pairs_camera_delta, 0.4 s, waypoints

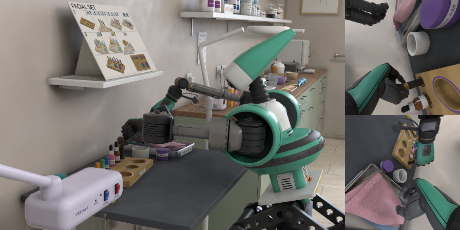R -57 57 2142, -23 81 55, -60 32 -73, 26, tips 15 26 124, 21 68 125, 4 67 125, -13 67 122, -27 70 109. L -204 115 1954, -77 63 -13, 30 17 -94, 9, tips 16 -29 124, 16 -60 126, 7 -45 62, -10 -43 56, -22 -42 50. Base. Camera 1343, 2 -98 -18

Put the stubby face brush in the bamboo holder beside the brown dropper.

R: position x=+0 y=+0 z=+0 thumb thumb_x=+0 thumb_y=+0 thumb_z=+0 index index_x=+0 index_y=+0 index_z=+0 middle middle_x=+0 middle_y=+0 middle_z=+0 ring ring_x=+0 ring_y=+0 ring_z=+0 little little_x=+0 little_y=+0 little_z=+0 | L: position x=+0 y=+7 z=+1 grip=-9 thumb thumb_x=+2 thumb_y=-16 thumb_z=-4 index index_x=+2 index_y=+15 index_z=-5 middle middle_x=+0 middle_y=+0 middle_z=+0 ring ring_x=+0 ring_y=+0 ring_z=+0 little little_x=+0 little_y=+0 little_z=+0 | base forward=+0 left=+0 turn_left=+0.0
